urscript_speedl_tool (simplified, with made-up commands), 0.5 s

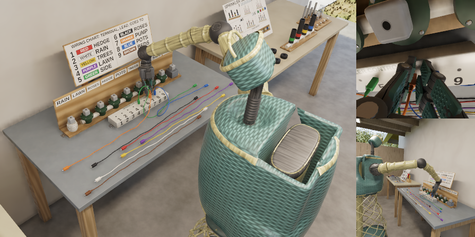R -114 1288 1732, 10 95 -30, 96 0 29, 12. Base. Camera 1355, 3 65 76, 100 -5 0

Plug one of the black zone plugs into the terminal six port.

speedl(in_tool([-0.002, 0.001, -0.005, 0.01, -0.01, -0.01]), a=5)
rq_move(205)
set_base([0.000, 0.000, 0.000])
